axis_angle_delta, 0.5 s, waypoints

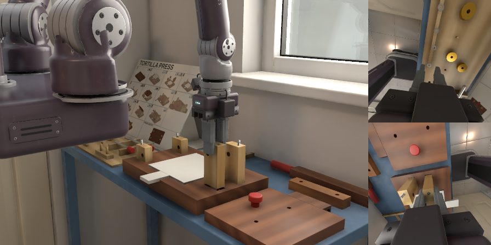R 362 -143 134, 0 1 -100, -100 0 0, 24. L 296 435 50, -1 0 -100, 100 1 -1, 25. Base. Camera -213 -820 409, 57 79 -24, 81 -59 -1

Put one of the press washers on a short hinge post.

right position: 0.0 0.0 -0.8; rotation: -0.09 0.99 -0.14 0.2; gripper: 0.0
left position: 0.0 0.0 0.0
